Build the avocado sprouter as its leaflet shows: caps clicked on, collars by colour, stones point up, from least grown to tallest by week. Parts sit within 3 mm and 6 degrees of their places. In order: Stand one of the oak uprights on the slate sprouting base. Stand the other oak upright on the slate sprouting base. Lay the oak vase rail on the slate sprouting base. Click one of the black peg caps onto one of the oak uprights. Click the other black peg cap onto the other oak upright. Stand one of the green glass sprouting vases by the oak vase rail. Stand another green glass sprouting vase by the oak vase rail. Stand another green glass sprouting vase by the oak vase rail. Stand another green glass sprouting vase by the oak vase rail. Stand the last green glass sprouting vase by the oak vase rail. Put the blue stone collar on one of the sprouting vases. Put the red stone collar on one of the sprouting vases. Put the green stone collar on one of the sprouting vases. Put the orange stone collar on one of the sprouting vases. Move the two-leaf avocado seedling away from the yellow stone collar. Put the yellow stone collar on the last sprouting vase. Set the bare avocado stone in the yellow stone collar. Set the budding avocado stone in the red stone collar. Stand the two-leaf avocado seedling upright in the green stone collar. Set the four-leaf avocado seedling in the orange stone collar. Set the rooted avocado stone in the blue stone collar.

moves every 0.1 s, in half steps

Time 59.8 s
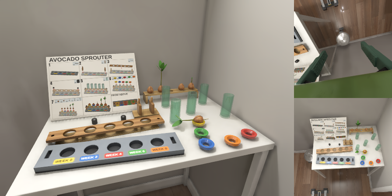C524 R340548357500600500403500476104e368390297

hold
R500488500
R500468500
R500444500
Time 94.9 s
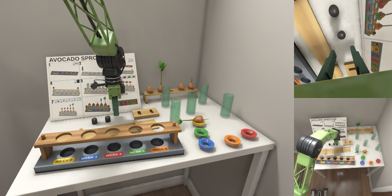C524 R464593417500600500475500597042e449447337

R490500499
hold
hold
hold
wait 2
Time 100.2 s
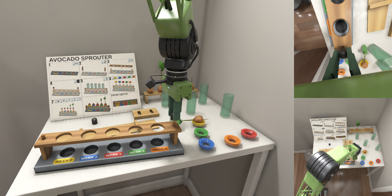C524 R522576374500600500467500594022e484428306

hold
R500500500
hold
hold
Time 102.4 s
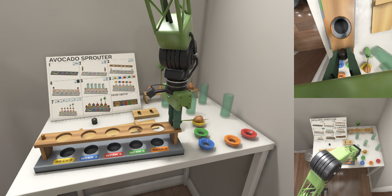C524 R522583374500600500467500594022e485431310

R500494500
hold
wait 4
R500498500
R500494500
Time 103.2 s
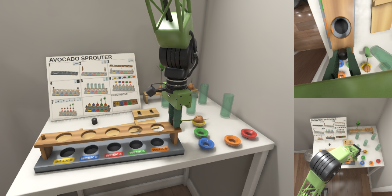C524 R523582374500600500467500594022e485431309

hold
R500498500
R500500500
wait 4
R500494500
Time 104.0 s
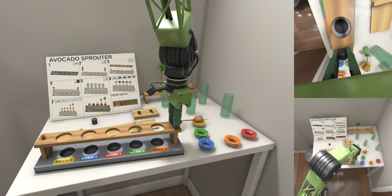C524 R522582374500600500467500594022e485431309

R500488500
R500482500
R500480500
R500484500
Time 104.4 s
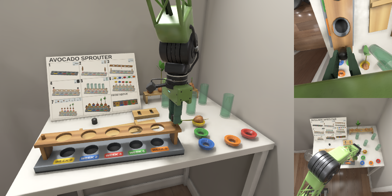C524 R523578374500600500467500594022e484429307

hold
hold
hold
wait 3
R500508500
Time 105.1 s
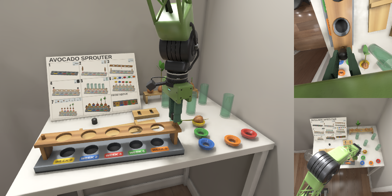C524 R523578374500600500467500594022e484428307

R500514500
R500516500
R498514500
R500516500
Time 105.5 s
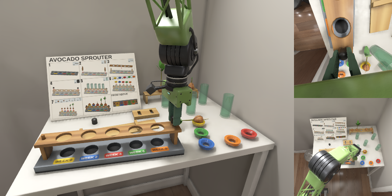C524 R522581374500600500467500594022e485430308

R500518500
R500520500
R500520500
R500516500
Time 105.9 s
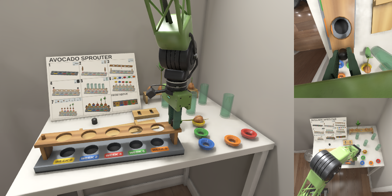C524 R522584374501600501467500595022e486432310

R500520500
R500522500
hold
hold
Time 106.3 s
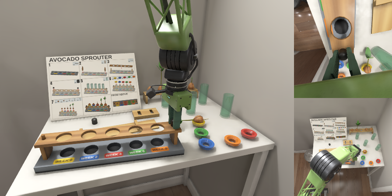C524 R522584374500600500467500594022e486432310

R500508500
R500496500
R500494500
hold
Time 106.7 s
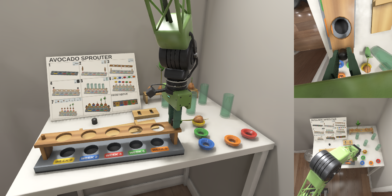C524 R522583374500600500467500594022e485431310

hold
hold
R500498500
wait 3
R500498500
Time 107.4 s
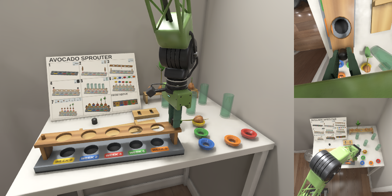C524 R522583374500600500467500594022e485431309

R500496500
R500496500
hold
hold
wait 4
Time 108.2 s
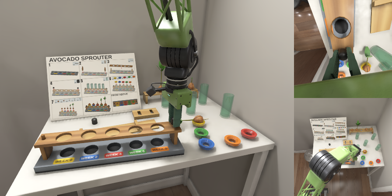C524 R522582374500600500467500594022e485431309

R500506500
R500514500
hold
R500504500
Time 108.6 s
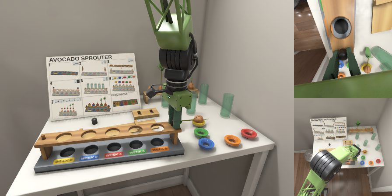C524 R522584374500600500467500594022e486432310

hold
hold
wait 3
R500500500500500500516
hold
